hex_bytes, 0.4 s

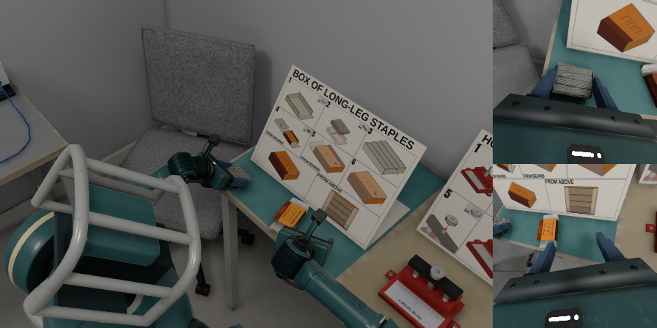R 153 983 683, 32 64 70, 91 0 -42, 77. L -30 1059 948, 61 64 47, 61 -1 -79, 67. Base. Camera 1076, 0 73 68, 100 0 0

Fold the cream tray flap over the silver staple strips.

7DB6FD8987A98008494D58148017EF8047FB805408800800800
